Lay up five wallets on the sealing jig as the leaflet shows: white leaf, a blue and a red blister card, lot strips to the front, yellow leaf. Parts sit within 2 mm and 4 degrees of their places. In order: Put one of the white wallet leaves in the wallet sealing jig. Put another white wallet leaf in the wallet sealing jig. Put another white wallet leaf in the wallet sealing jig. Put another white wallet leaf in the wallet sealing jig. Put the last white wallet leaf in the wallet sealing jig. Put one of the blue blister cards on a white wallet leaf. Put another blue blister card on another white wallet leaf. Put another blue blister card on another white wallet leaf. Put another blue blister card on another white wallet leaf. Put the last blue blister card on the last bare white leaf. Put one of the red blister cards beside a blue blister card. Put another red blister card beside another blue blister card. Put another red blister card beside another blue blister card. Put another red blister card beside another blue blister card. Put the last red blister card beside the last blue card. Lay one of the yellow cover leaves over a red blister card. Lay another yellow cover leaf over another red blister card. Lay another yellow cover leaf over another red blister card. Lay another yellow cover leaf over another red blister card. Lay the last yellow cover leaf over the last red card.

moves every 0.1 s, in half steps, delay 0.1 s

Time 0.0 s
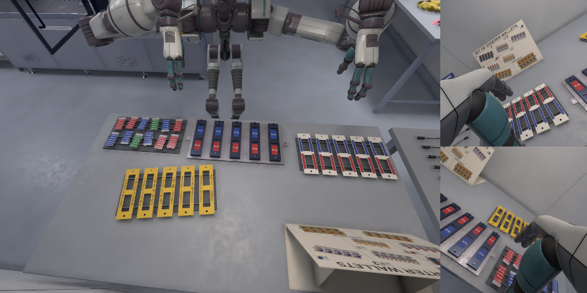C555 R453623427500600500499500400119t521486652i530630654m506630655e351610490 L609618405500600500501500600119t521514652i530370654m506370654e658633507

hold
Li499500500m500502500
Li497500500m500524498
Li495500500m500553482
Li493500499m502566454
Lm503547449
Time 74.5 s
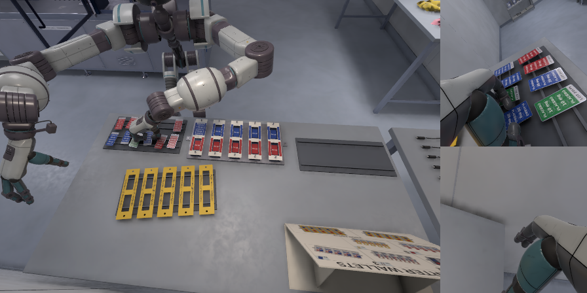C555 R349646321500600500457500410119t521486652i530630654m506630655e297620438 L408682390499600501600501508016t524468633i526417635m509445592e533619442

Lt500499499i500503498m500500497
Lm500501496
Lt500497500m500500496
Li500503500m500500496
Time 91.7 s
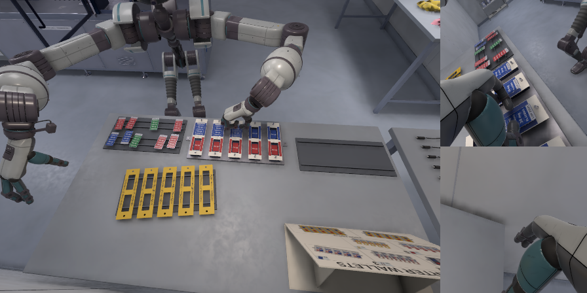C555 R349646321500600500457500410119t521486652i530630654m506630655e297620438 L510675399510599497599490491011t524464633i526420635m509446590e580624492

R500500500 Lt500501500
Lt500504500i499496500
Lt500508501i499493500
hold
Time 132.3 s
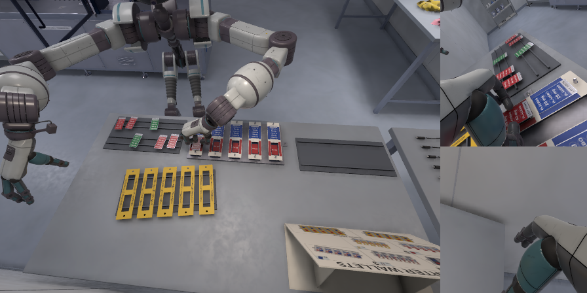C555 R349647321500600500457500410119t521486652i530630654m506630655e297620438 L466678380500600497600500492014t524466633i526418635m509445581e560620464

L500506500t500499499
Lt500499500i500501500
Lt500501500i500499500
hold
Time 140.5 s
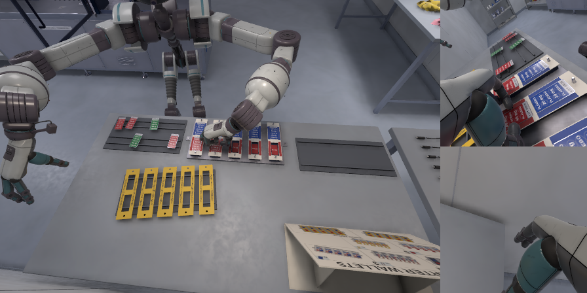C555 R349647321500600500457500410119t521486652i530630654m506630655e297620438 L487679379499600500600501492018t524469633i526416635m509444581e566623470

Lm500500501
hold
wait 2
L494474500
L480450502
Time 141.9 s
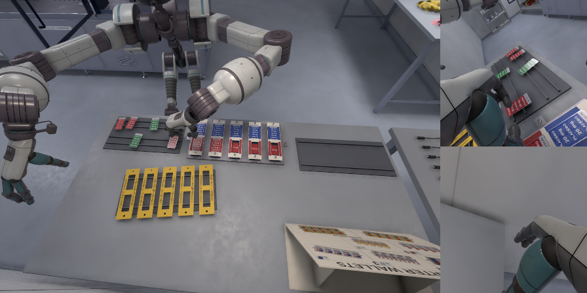C555 R349647321500600500457500410119t521486652i530630654m506630655e297620438 L449669385500600501599500485022t524472633i525412635m509446592e551615456

L457518508
hold
L500498497
hold
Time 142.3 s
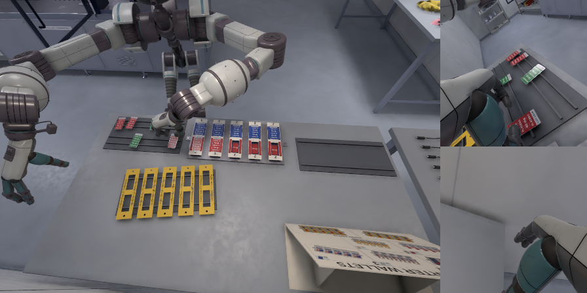C555 R349647321500600500457500410119t521486652i530630654m506630655e297620438 L437671386500600500599500484023t524472633i525412635m509445593e546615452

hold
L502526501500496500500
L502552501501494498500
L503564500501494498500e506522502
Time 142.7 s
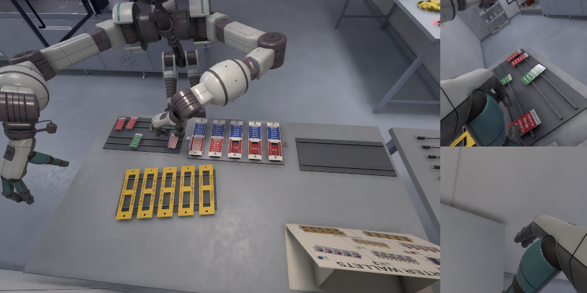C555 R349647321500600500457500410119t521486652i530630654m506630655e297620438 L437672386500600500599500485022t524472633i525412635m509445593e547616452

L500550500
L500530500
hold
hold
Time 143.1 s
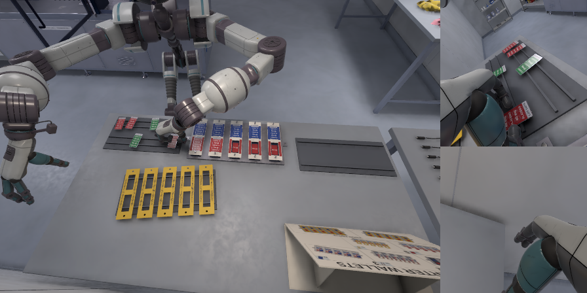C555 R349647321500600500457500410119t521486652i530630654m506630655e297620438 L437682387501600501599500487022t524472633i525412635m509445593e547620452

Lt500498500i500502500
Lt500495500i500505500
hold
Li501505500
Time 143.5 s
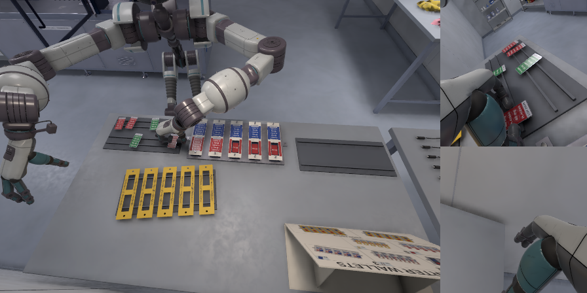C555 R349647321500600500457500410119t521486652i530630654m506630655e297620439 L437683387500600500599500487018t524469633i525415635m509445593e547620452

Lt500500501i500501500
Lt500501499i500501499
Lt500500499i500503499m500501496
hold
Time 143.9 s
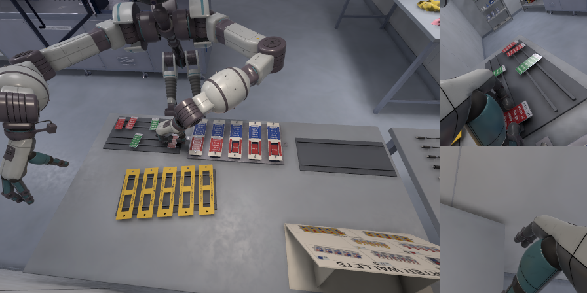C555 R349647321500600500457500410119t521486652i530630654m506630655e297620439 L438683387501600500599499487017t524468633i526417635m509445592e547620452

Lt501497500i501503500m500500496
Lm500500496
Li500503499m500500496
Lt500497499m500500496
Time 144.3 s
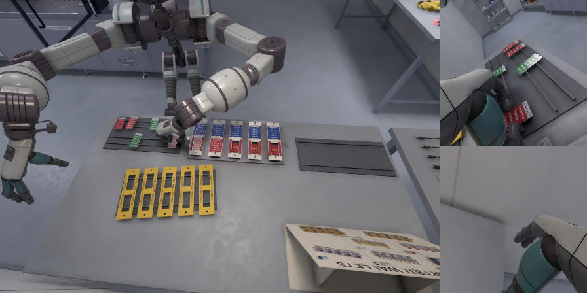C555 R349647321500600500457500410119t521486652i530630654m506630655e297620438 L438682387501600500599500487015t524467633i526419635m509446587e547620452

L500492500i500503499m500500496
L500474500
L511450499m500499498e508476509
L532430496e516472516
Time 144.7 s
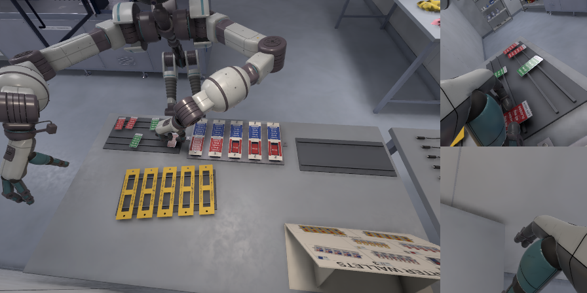C555 R349647321500600500457500410119t521486652i530630654m506630655e297620439 L438679387500600500599500487014t524467633i526418635m509446582e547619452

L566434490500498500500e531478529
L598458486e545494540
L622482483500498503500e554500551
L629498484502498501500e551510548
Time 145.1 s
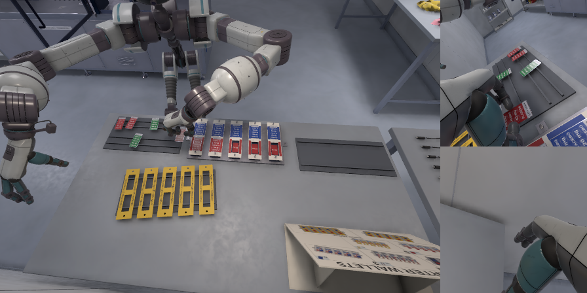C555 R349647321500600500457500410119t521486652i530630654m506630655e297620438 L452668385500600500599500488015t524467633i526418635m509445581e553615457

L628502482500496500500e545508546
L625502482e539514541
L626498481500498500500e535506540
L628502485e531512537
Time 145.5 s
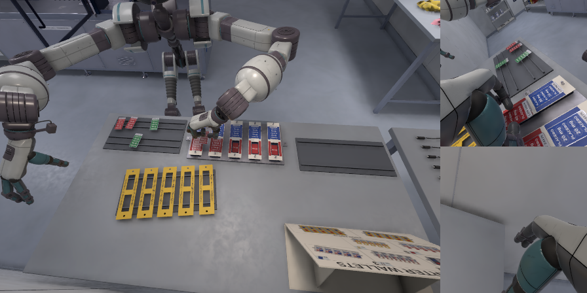C555 R349646321500600500457500410119t521486652i530630654m506630655e297619439 L478668381499600499599501490015t524467633i526418635m509445581e563617467

L625504482500498500500e527508533
L621516484e521510525
L598528486501498498500
L562542492
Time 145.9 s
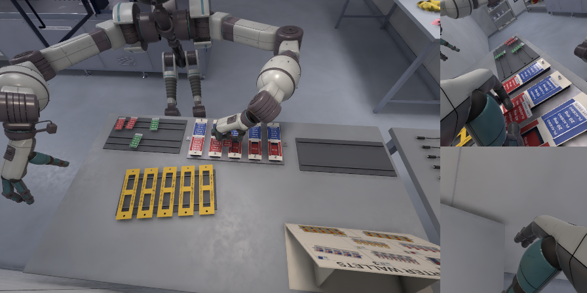C555 R349647321500600500457500410119t521486652i530630654m506630655e297620438 L502670378498600499600502491015t524467633i526418635m509445581e568619474

L529542496
L510524498
hold
hold
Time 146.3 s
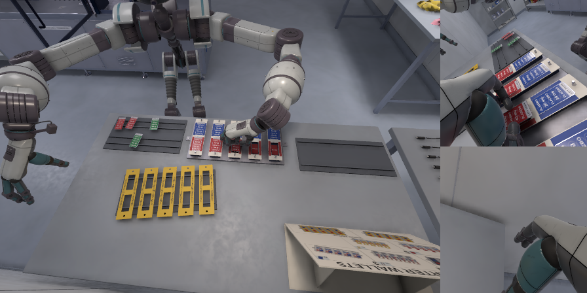C555 R349647321500600500457500410119t521486652i530630654m506630655e297620438 L508676377498600500600502491015t524467633i526418635m509445581e569623476

hold
L498504499497498497500
L498510499495498496500
L499512502
